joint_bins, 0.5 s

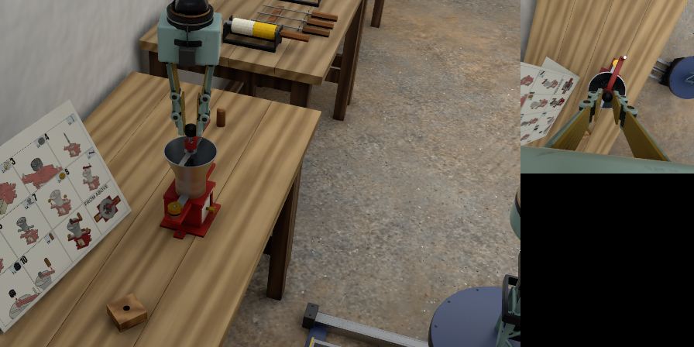R joints -21 50 77 0 53 -84, 896 341 268, 0 0 -100, -96 -27 0, 25. Torso joints 222. Camera 446 1470 1078, 20 -77 -61, -95 -29 6

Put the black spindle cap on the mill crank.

128 129 129 128 126 128 23 128
